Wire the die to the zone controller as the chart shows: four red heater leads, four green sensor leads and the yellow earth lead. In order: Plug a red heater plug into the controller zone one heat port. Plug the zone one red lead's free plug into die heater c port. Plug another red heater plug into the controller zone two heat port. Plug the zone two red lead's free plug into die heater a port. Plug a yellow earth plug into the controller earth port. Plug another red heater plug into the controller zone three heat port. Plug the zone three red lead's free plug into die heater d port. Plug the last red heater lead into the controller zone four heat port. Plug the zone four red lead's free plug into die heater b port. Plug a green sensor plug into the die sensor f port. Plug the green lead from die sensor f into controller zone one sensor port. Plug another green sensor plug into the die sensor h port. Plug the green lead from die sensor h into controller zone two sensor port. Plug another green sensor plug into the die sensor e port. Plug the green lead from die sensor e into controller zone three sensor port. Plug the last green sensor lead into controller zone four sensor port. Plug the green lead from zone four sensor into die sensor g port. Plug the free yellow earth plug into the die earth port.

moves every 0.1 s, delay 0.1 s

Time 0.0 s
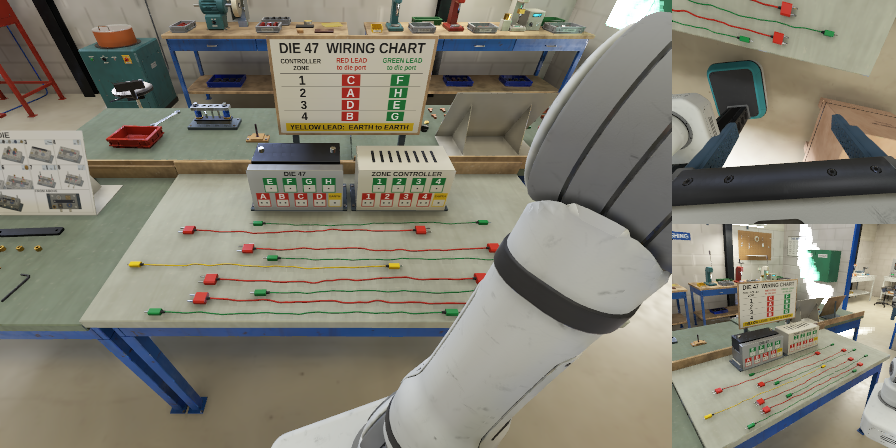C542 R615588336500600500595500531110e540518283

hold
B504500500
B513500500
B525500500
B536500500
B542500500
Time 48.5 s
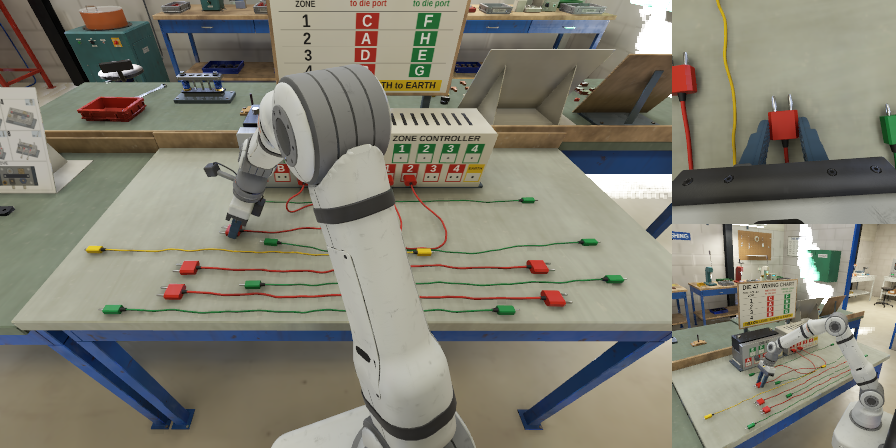C542 R435636390458591501505501600033e498533321

R501471502500503500500
R501470505500507500500
R502474508500511500500
R502481511500515500500
R503488512500518500500
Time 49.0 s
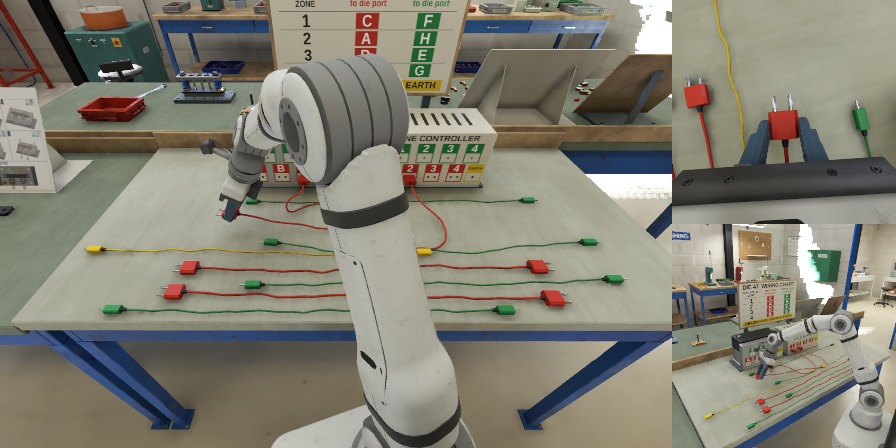C542 R436623393459591507516500599033e501530316

R503493514500519500500
R503496514500520500500
R503497514500520500500
R503498513500520500500
R504497513501520500500
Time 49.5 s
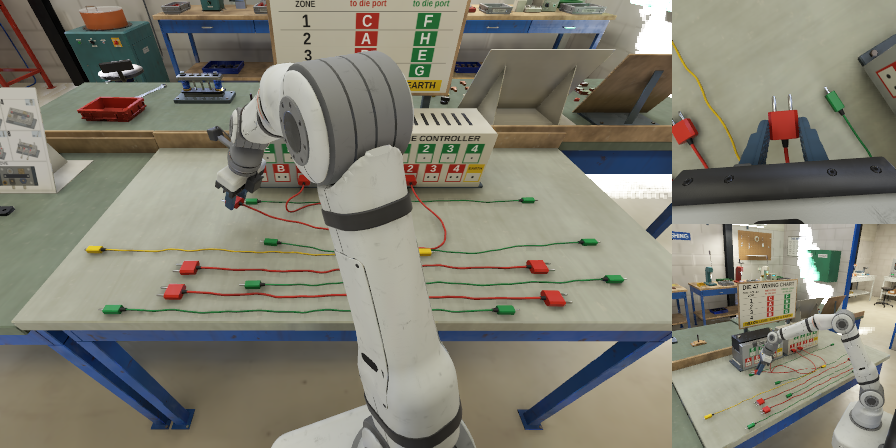C542 R437620400463591520549501587033e501529315

R504498513500520500500
R504498513500520500500
R504498514500520500500
R505498514500520500500
R505498513500520500500
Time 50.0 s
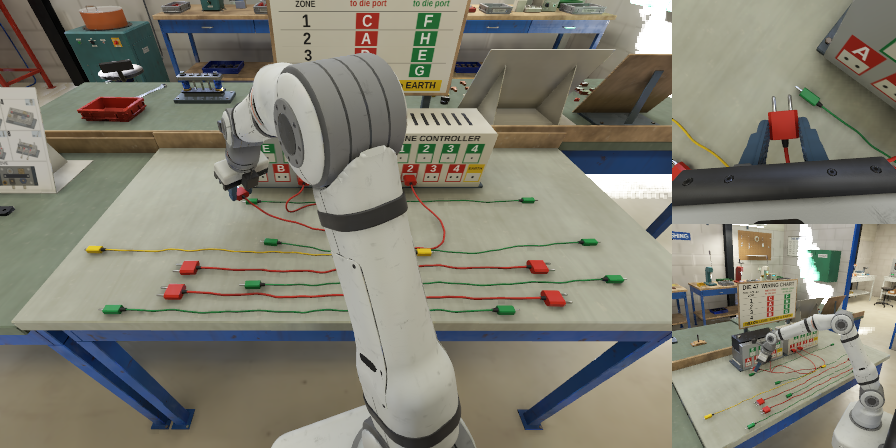C542 R439619407472591531576501565033e500529315

R505498513500520499500
R504498512500520499500
R504498512500520500500
R505498512501521500500
R505497513501521500500
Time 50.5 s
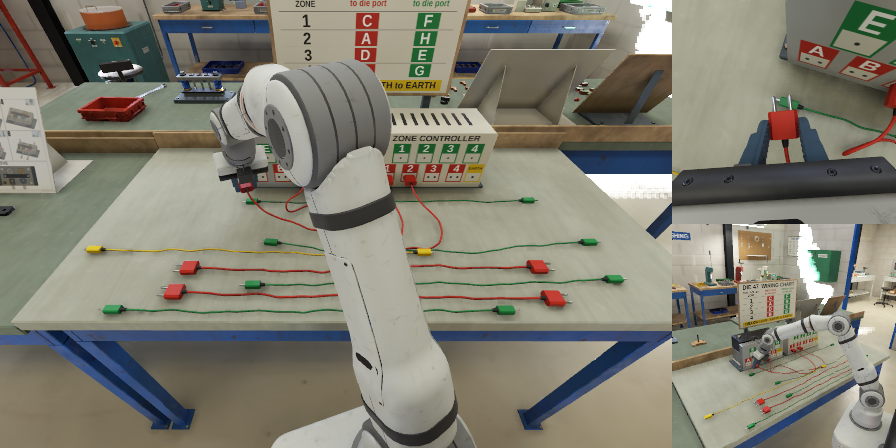C542 R441618413485591539594501535033e497531317

R505498513500520500500
R504500513500518500500
R504504512500515500500
R502510512500511500500
R502515513500507500500
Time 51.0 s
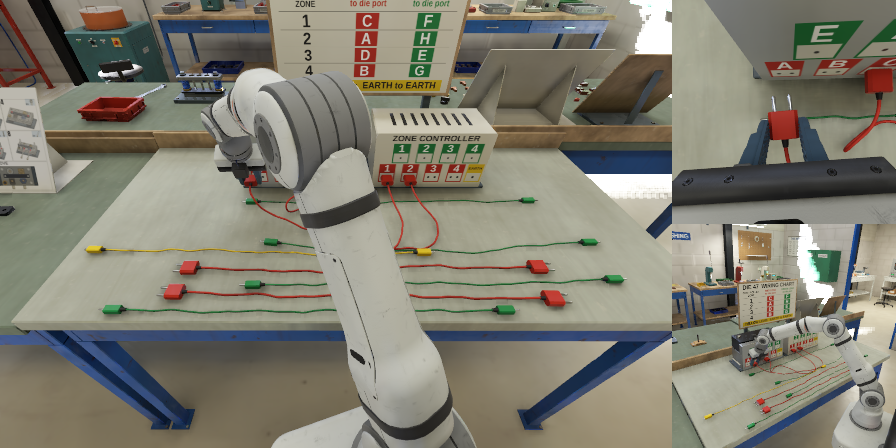C542 R443618419497591542600501507033e494535321

R501518514
R500519512
R500514509
R500509506
R500503503
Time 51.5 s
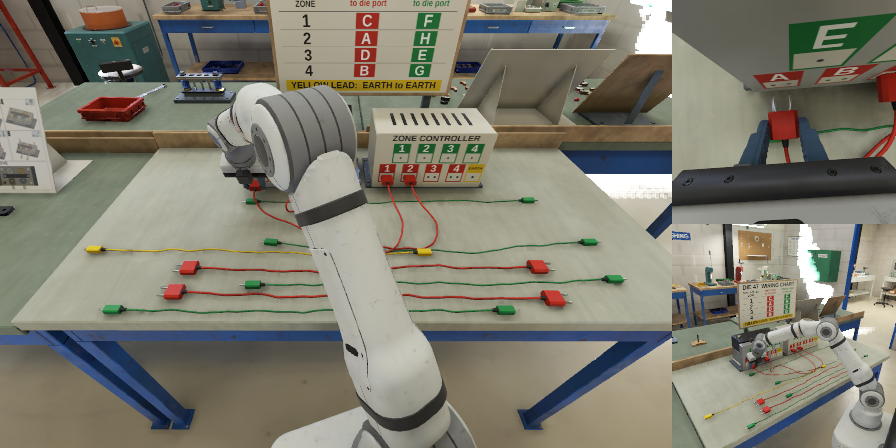C542 R444627425499591542600500501033e491540327

hold
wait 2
R501500501
R501499503501501500500
R501499505
R500499506
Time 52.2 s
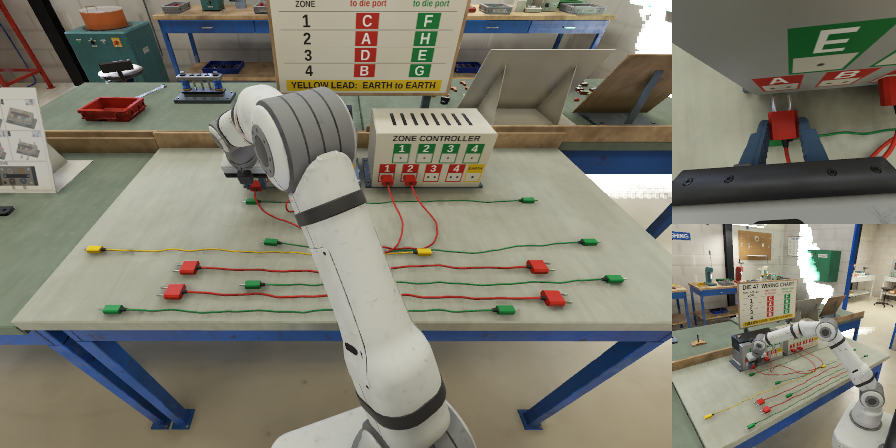C542 R444627427499591542600501500033e490541328

R500500508
R500500509500500501500
R500499509
R500499509
R500499510
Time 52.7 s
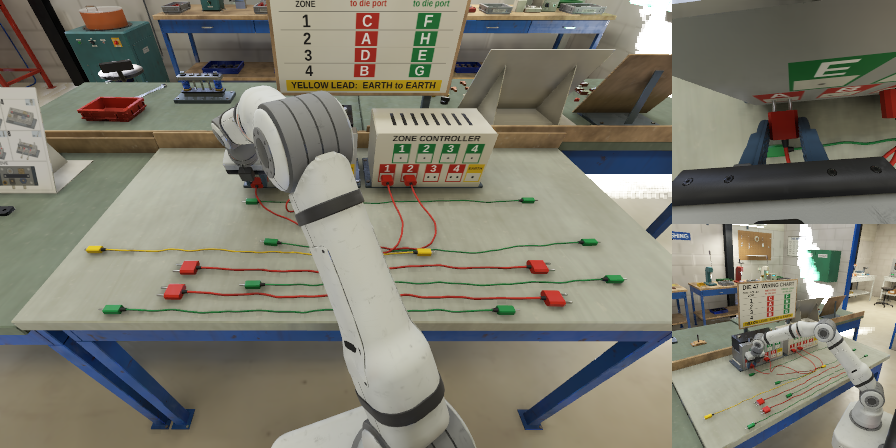C542 R444627430499591542600501500033e490543331

R501500511
R501500510
R501500512
hold
hold
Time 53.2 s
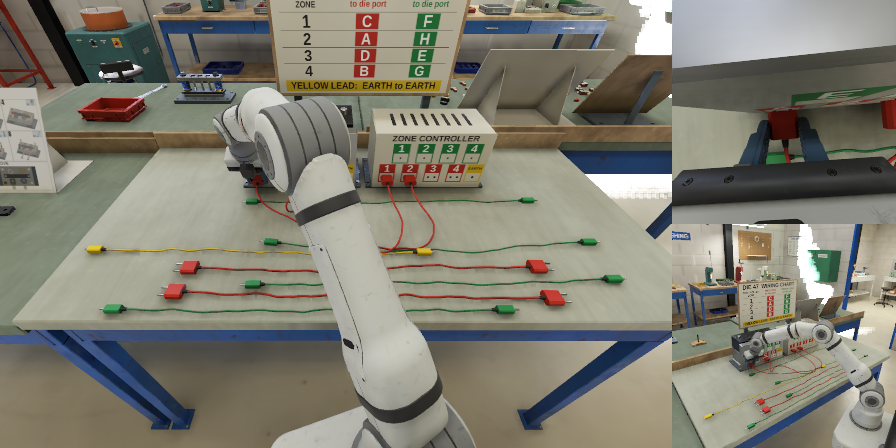C542 R444627433499591541600501500033e489545334

R500500504
R500500500
R500500498
R500499497
hold
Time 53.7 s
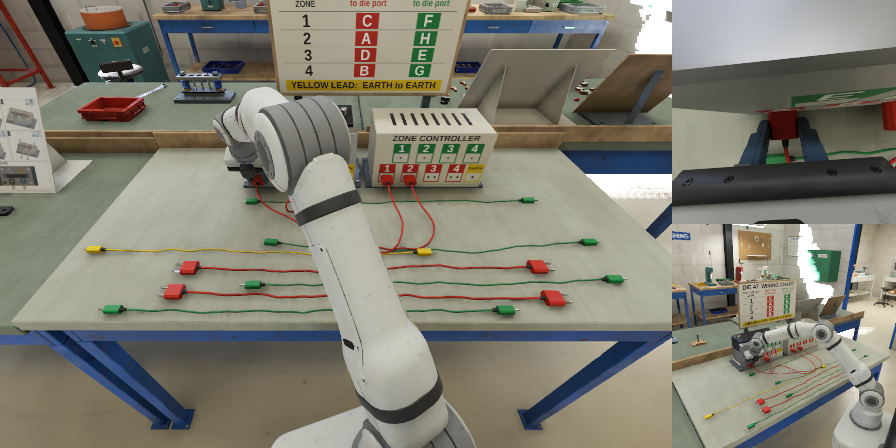C542 R444627433499591542600501500033e489545332

hold
R500499497500500500510
hold
hold
hold
hold
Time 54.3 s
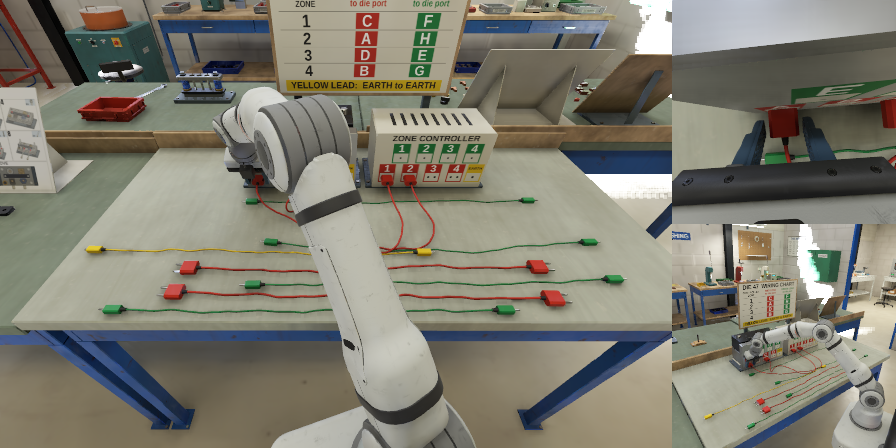C542 R444627433499590543600501500043e490544332

hold
R501498499
R501495498
R500489494
R500483489
R501478483500501500500
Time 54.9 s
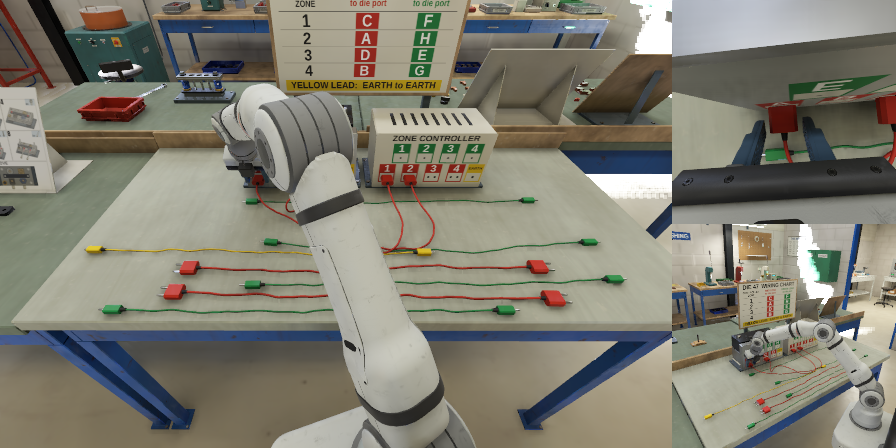C542 R444624431499590543600501500043e490543331

R504475478500502500500
R511478474500505500500
R521483473499509500500
R532491475499514500497
R541497477500517499500
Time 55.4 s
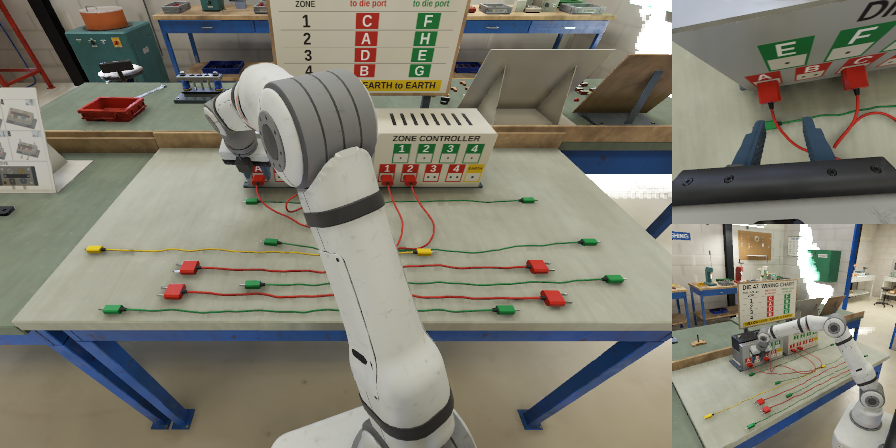C542 R448615421502590543600502493043e495534321

R547500478500520499500
R548501479499521499500
R548501479499521500500
R547502479500520500500
R547501478500521499496
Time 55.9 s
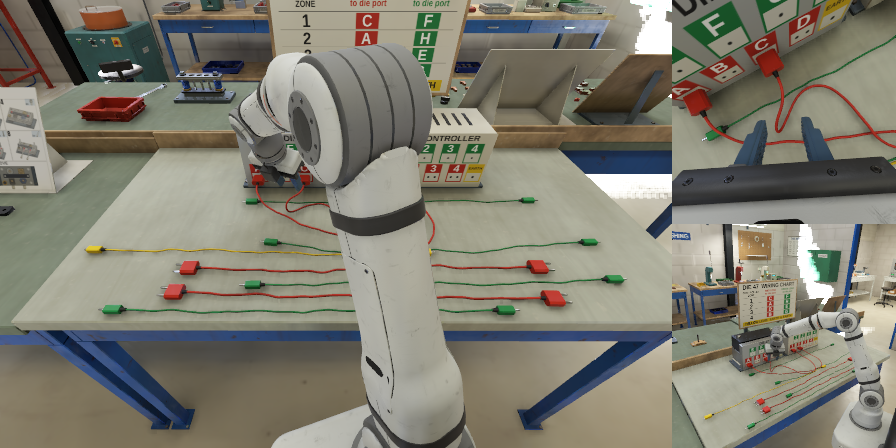C542 R473615408517591539590501457040e504527311

R547501479499521499500
R547501479499521499500
R548501478500520500500
R548502478500521500497
R547501478500521500500
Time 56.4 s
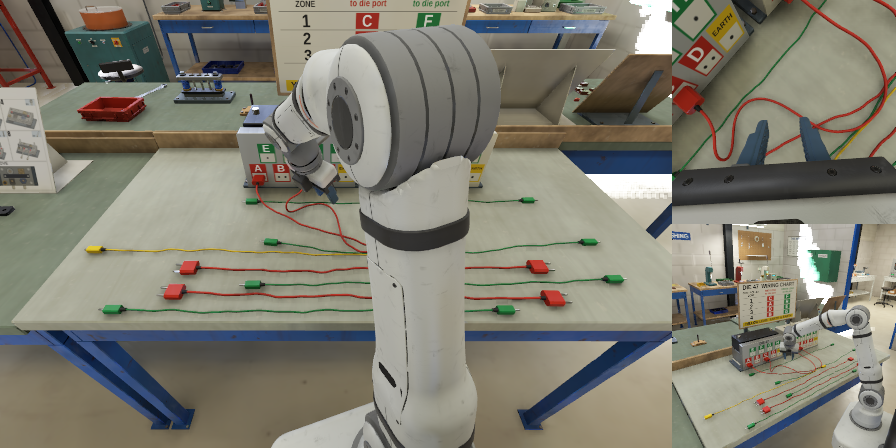C542 R497615397529591530570501428033e512522303

R546502478499521499500
R546501478499520499500
R546501478499520499497
R547501478500521499500
R546501477500521500500
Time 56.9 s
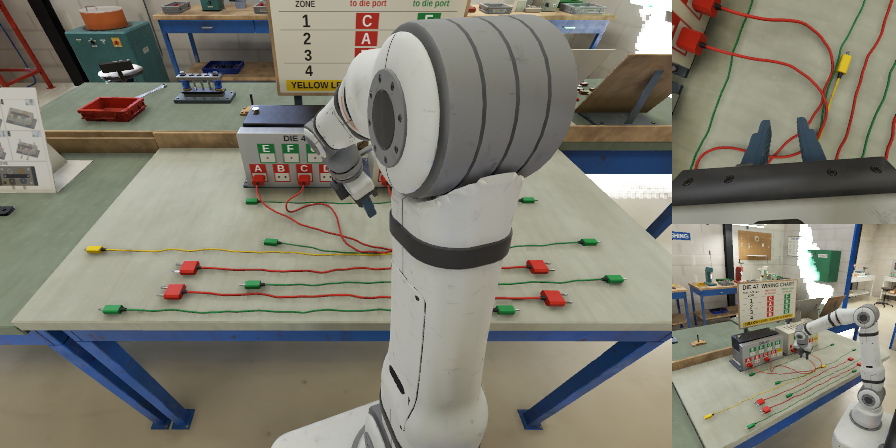C542 R519616388538591518543500410030e518520297

R546501478500521500500
R544502478499520500500
R542504479499519499500
R536508482500516499497
R527512487500512499500
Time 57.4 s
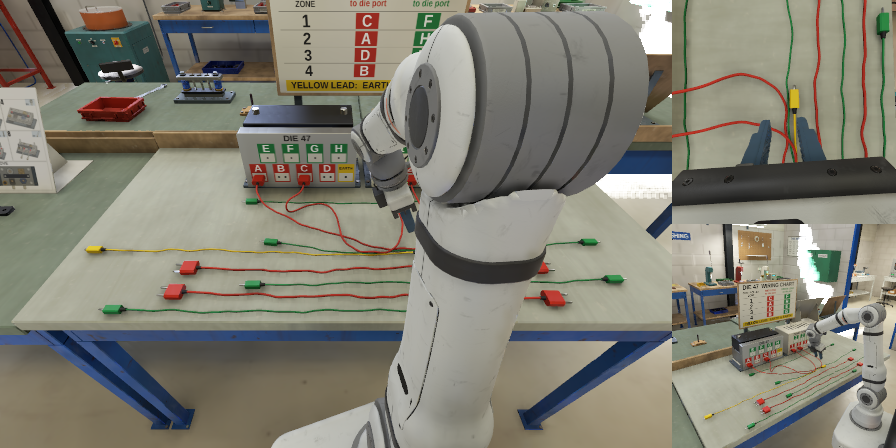C542 R543618375542591502505500400030e524519293

R516514492500507500500
R507513497
R502508499500501500500
hold
hold
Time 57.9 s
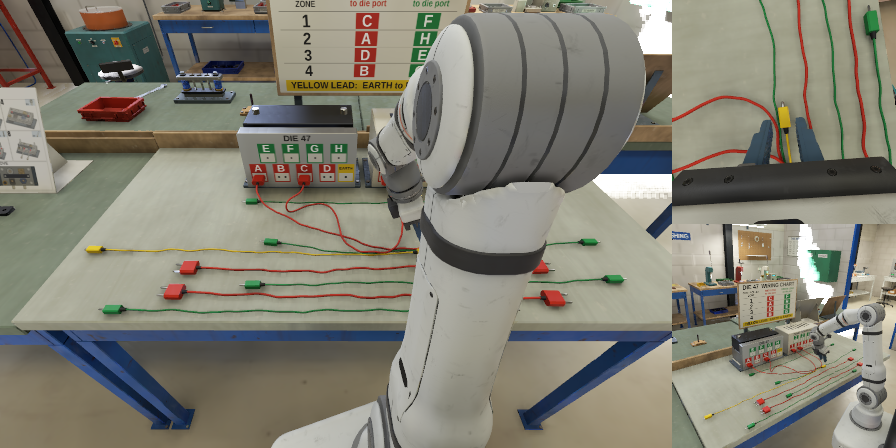C542 R549623373542591498496500400027e525519295

hold
R500505500500498499497
R501510500500496499496
R502517500500495500500
R504521500
R505522500500498500500
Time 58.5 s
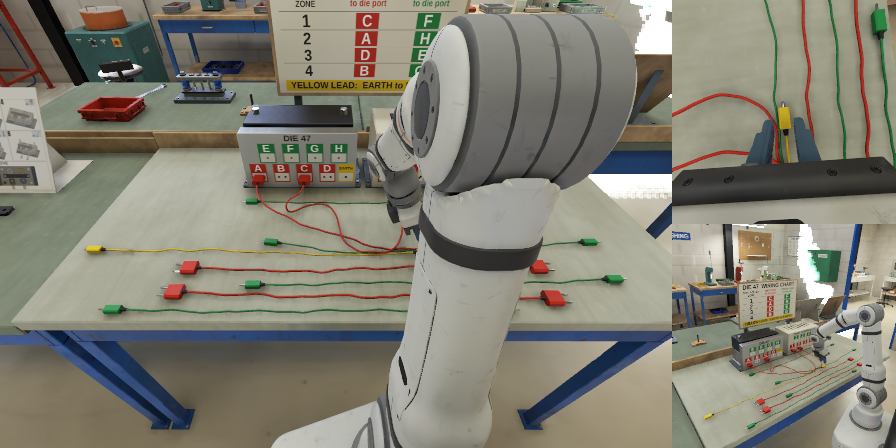C542 R550627373543590500500500400023e525520297

R504518501
R503513500
R502509500
R501505500
hold
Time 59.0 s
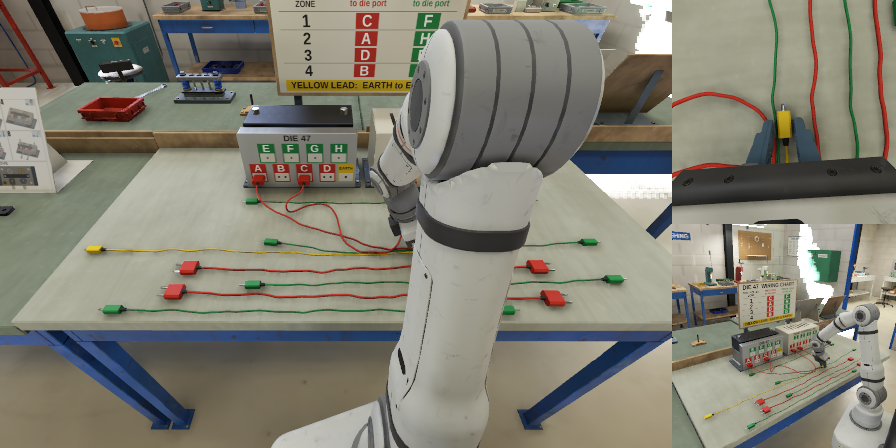C542 R551635373542591501502500400023e526521302

hold
R500500500500500500477
hold
hold
hold
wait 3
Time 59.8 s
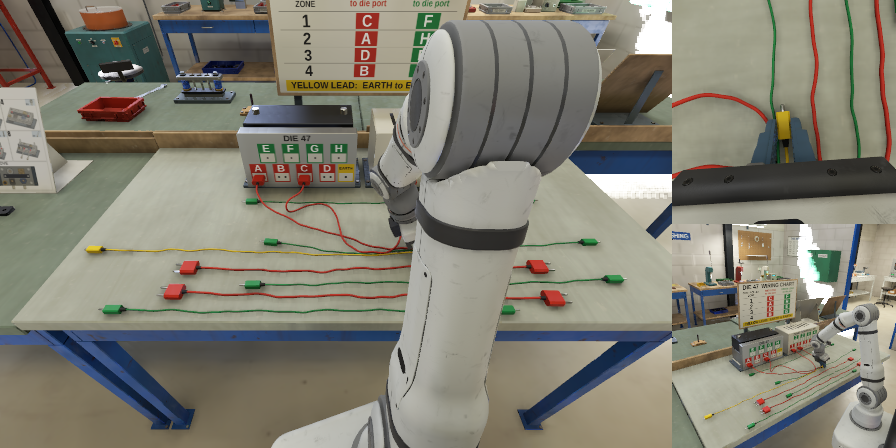C542 R552636373543590501502500400015e526521302

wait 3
R500494500
R500487500
R502478501500499500500
R504473503500497500500
R509473508500493500500
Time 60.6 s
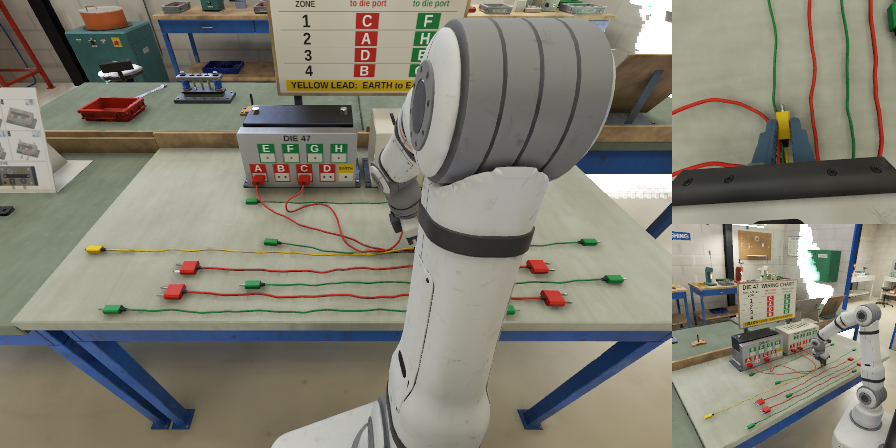C542 R552631373543590501503500400015e526520299

R513477513500489500500
R518485518499485500500
R521491522500482499500
R523496523500480499500
R523497523501479500500
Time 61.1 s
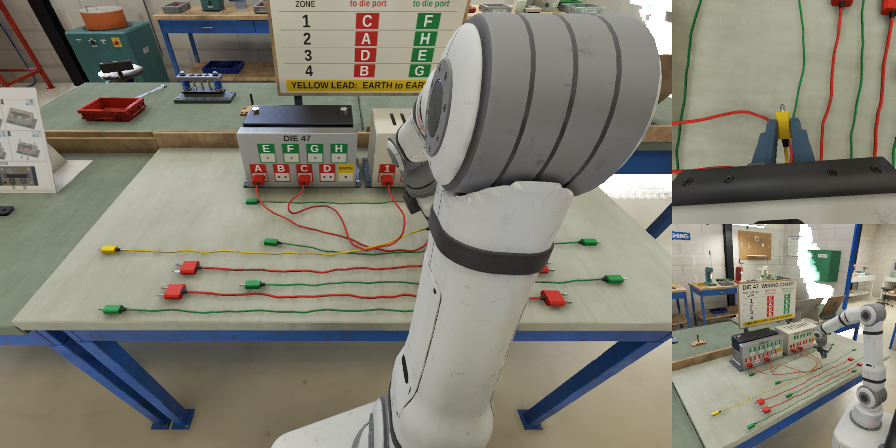C542 R559621380541591509523499403015e527519296

R522497523500479500500
R522496524500480500500
R522496524500480500500
R522497523501480500500
R522497522501480499500
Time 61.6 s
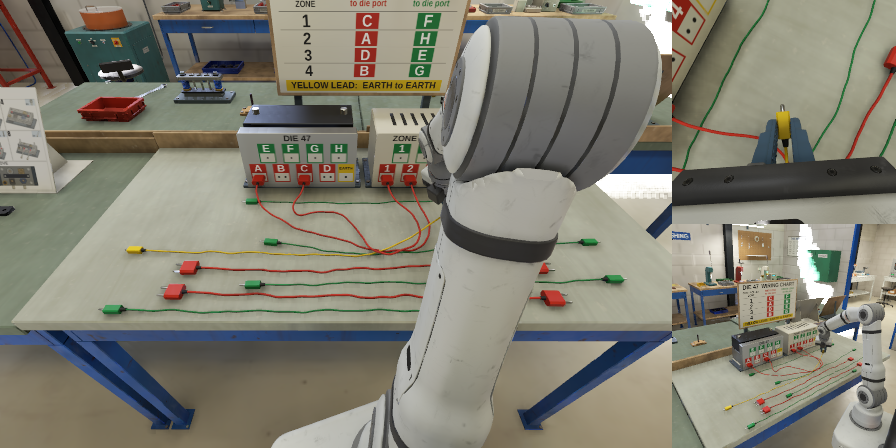C542 R569620391536591522553499415015e531520300

R522497522501479499500
R522497523500479500500
R521497523500479500500
R521497522500480500500
R521496522501480500500
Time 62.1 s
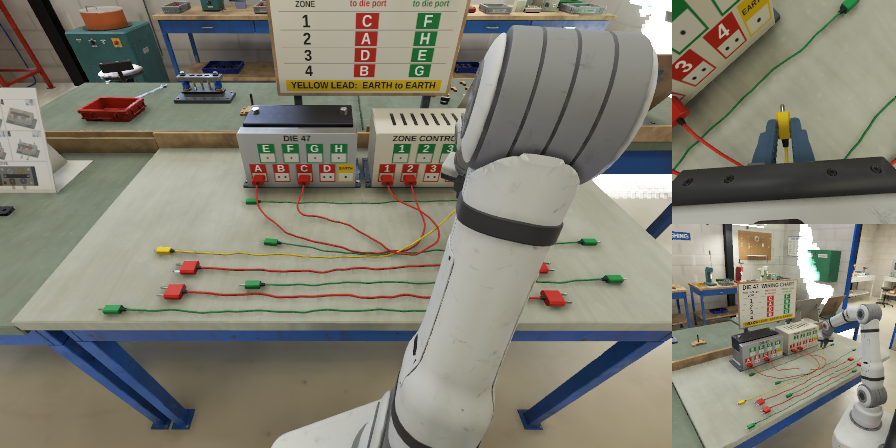C542 R581618404525590535582500442015e537523306

R521496522501479500500
R521497522500479500500
R521497522500479500500
R520497522501480500500
R519499521501482499500
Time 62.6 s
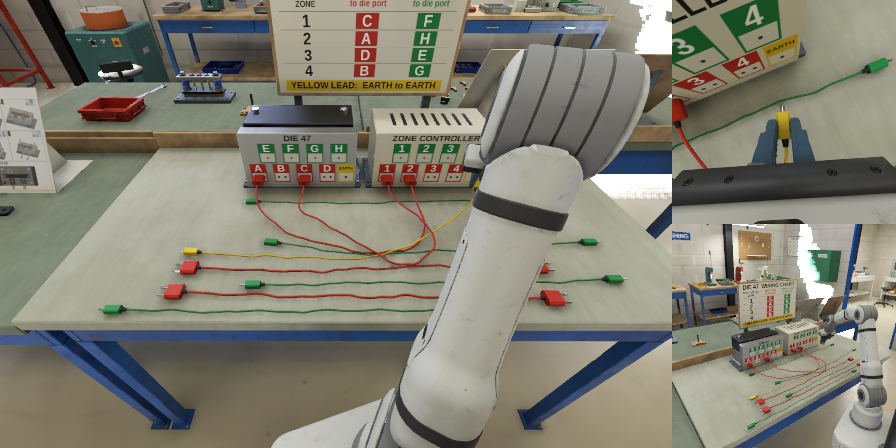C542 R591617414512590541596500471015e546528314

R516503519501484499500
R512509518500488500500
R507515517500493500500
R503518515500497500500
R501519513
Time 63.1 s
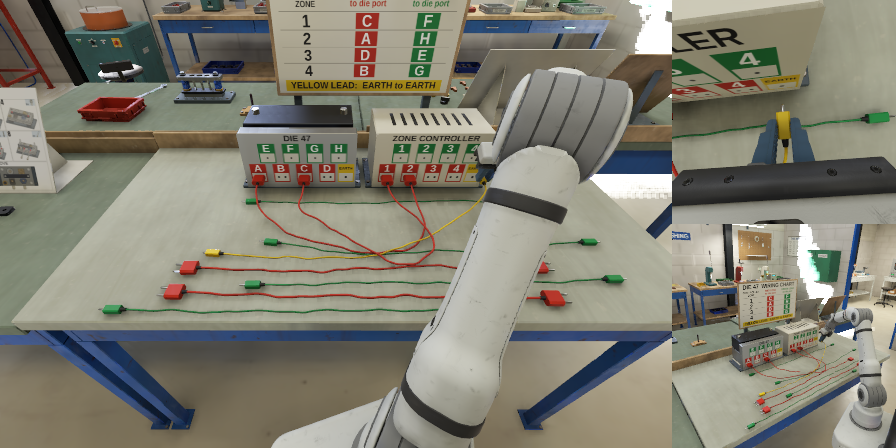C542 R599620425501590543600500499015e555535324

R500514509
R500509506
R499504503
hold
R500500500
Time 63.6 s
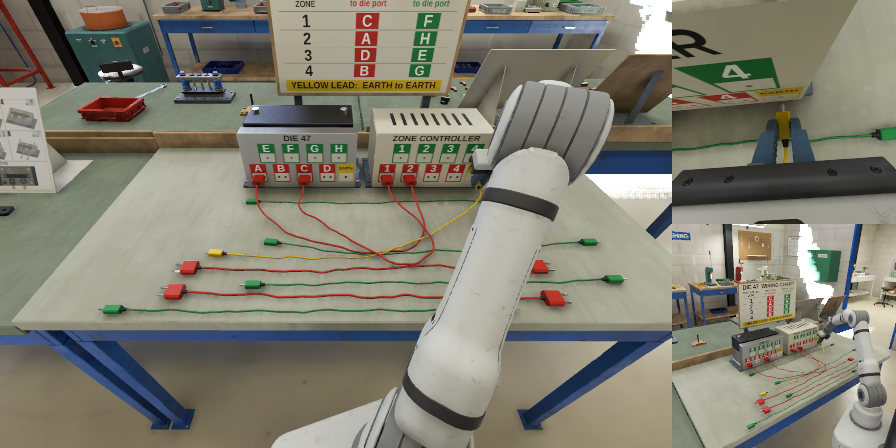C542 R599626429500590543600500499015e556539328

hold
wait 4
R500500501
R500499503500499500500
R500499505
R500500506
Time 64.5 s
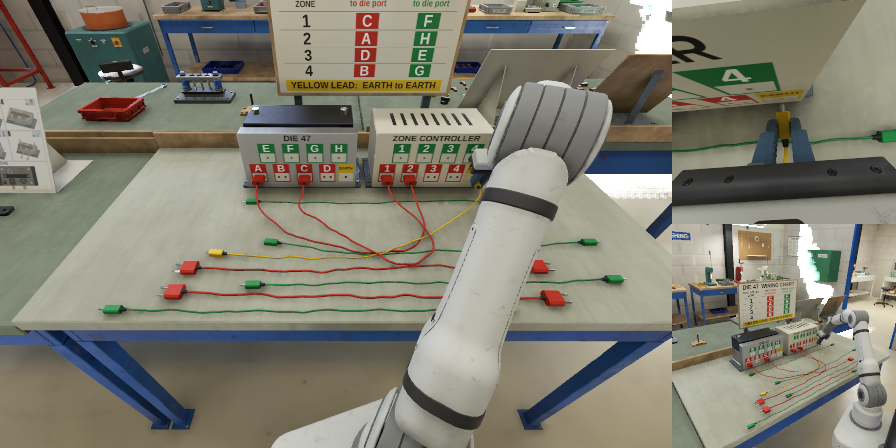C542 R599626430500590543600500500015e557540329

R500500507
R500500507
R500500508
R500500510
R500500511
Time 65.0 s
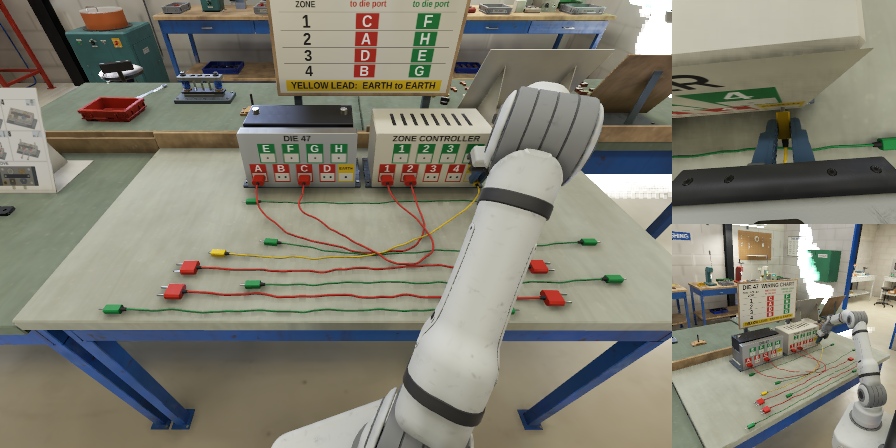C542 R599626433500591542600500500015e557541331

R500500512502500499500
hold
hold
R500500504
R500500501
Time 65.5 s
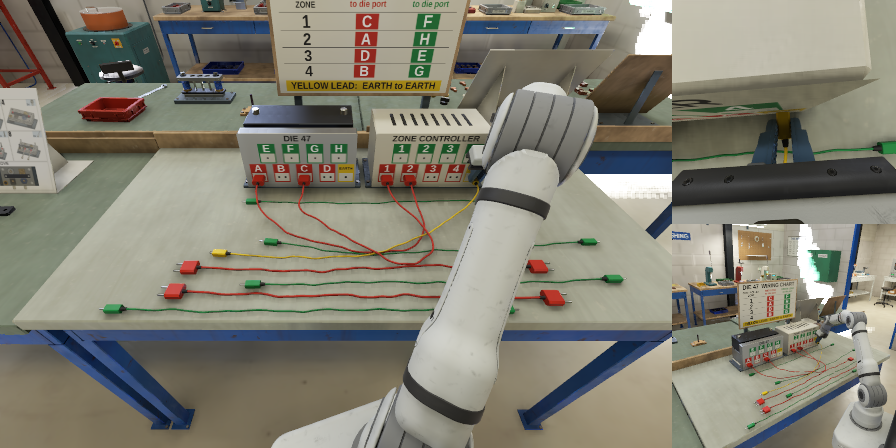C542 R599626434500591542600500500015e557543333

R500500499
R500500498
hold
hold
R500499498500500501510
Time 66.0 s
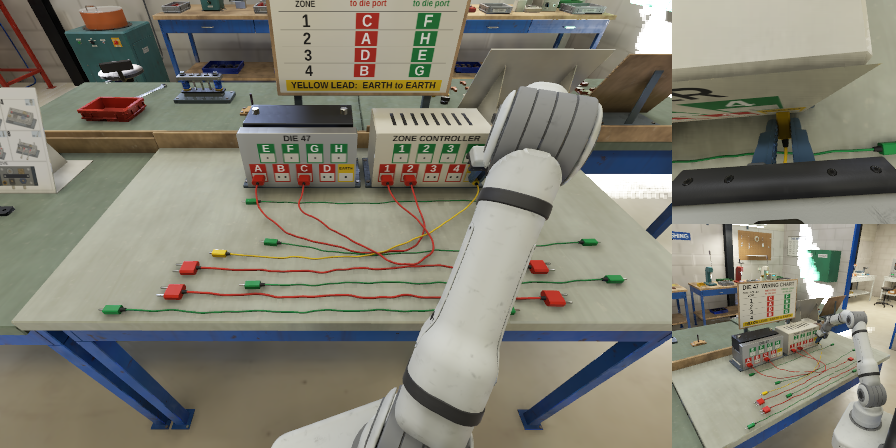C542 R599626433501590544600499500015e557541331

hold
hold
hold
hold
R500497498
R500493496
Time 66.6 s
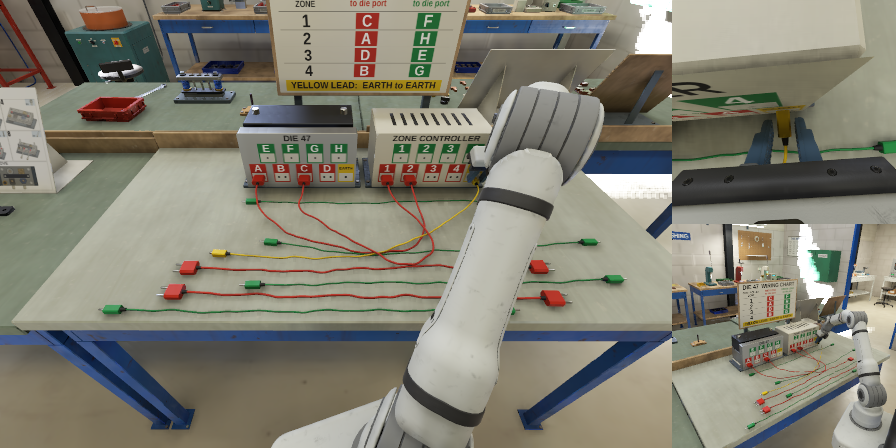C542 R599626433500590544600500500025e557541331

R500486492
R500481487
R500477480500501500500
R501476474500503500503
R502480471499507500500
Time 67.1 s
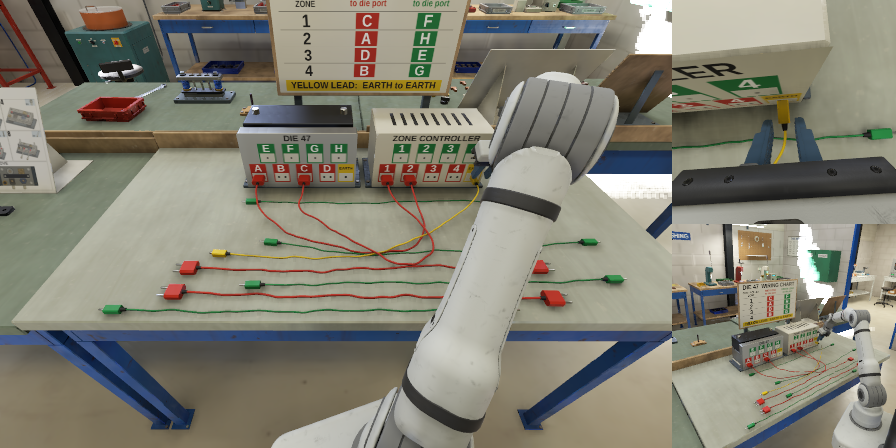C542 R599620429500590544600500500025e555537325

R504487469499511500504
R505495470499515500500
R506500470500518500500
R507503471500520500500
R507503471499520500504
